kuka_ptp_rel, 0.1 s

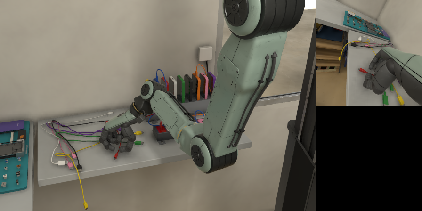R joints 64 10 89 31 -78 -44, 409 -398 860, 4 12 -99, 95 -31 0, 6, tips 22 39 128, 24 74 130, 8 52 90, -14 49 79. Torso joints 745. Camera 285 672 1612, -2 -88 -47, -100 2 -1

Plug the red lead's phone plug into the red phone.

PTP_REL {A1 -0.10, A2 -0.02, A3 -0.50, A4 -0.12, A5 0.39, A6 0.07}
GRIP(5.5)
